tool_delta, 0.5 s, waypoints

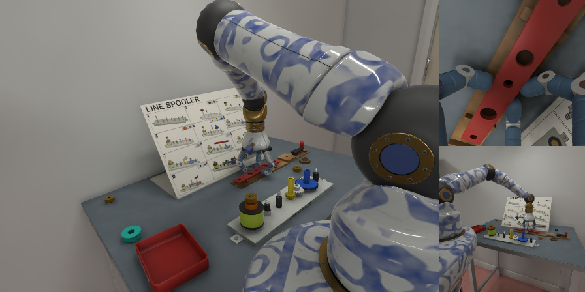R 97 377 744, -1 100 0, -65 0 76, 27, tips 0 -30 132, 15 10 130, -13 10 131. Base. Camera 1185, -3 35 94, 100 8 0

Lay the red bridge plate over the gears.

R504464460500500499485t500505498i499498500m502495498 B500500500
